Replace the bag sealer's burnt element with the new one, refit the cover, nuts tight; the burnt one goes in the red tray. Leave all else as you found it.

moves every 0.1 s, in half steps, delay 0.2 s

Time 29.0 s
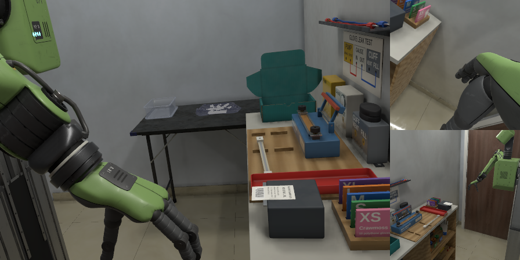C518 R475572342500600500599500486096t515488623i521606624m504606625r487607622e410464335

hold
R500494500e500494500
R500480500e500480500
R500462502e498464500
R500452502e496456500
R498452502e498454500
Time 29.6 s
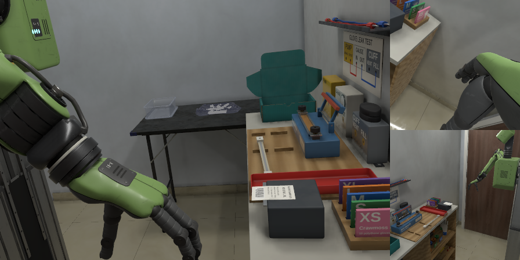C518 R476567342500600500599500486096t515488623i521606624m504606625r487607622e410461335

R498462500e500462500
R500478500e502478500
hold
hold
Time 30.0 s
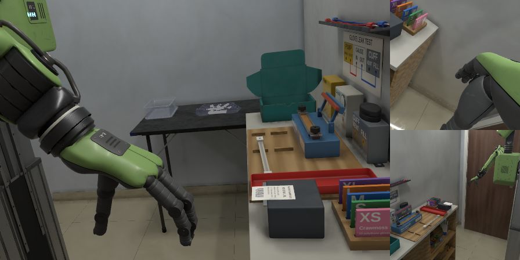C518 R475561342500600500599500486096t515488623i521606624m504606625r487607622e410453335

hold
hold
R500496496498502496500
R501492490494504494500
R502486480491506487500
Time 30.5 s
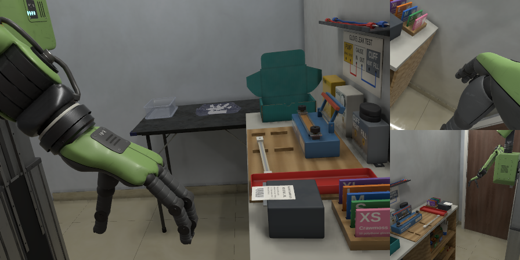C518 R475561342500600500599500486096t515488623i521606624m504606625r487607622e409453335

R500482472487508485500
R499476464483512481500
R495474461480516476500
R491474463478520476500
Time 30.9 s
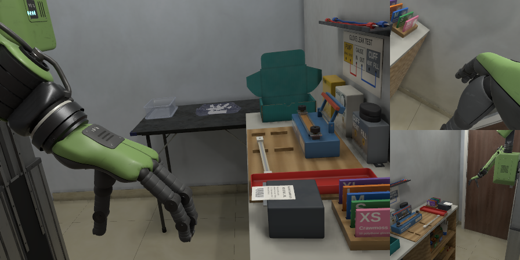C518 R476558337509599493598490481096t515488623i521606624m504606625r487607622e400457332

R488478469479524480500
R488480479479526484500
R487486489481530486500
R487492511485532491500
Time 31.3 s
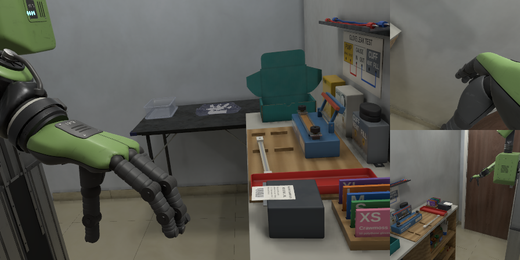C518 R474552328522594474590470468096t515488623i521606624m504606625r487607622e382473331

R491498535490534497500
R503502564500530504500
R513502587509522511500
R519496594513512513500
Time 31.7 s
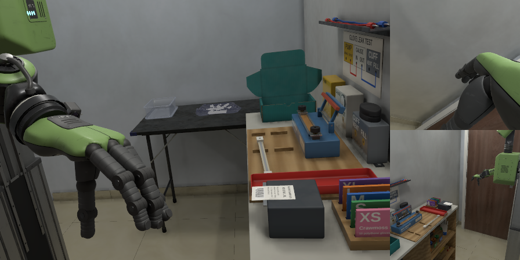C518 R472551334517591463580465451096t515488623i521606624m504606625r487607622e372510344

R519492590515504513500
R516492577513498511500
R511492565511496509500
R508492551509496507500
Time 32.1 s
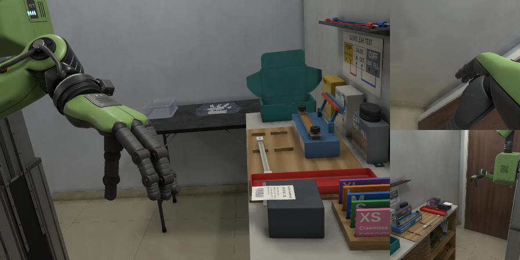C518 R476550350508595471579476444096t515488623i521606624m504606625r487607622e384534362

R509494539508496505500
R506496523
hold
hold
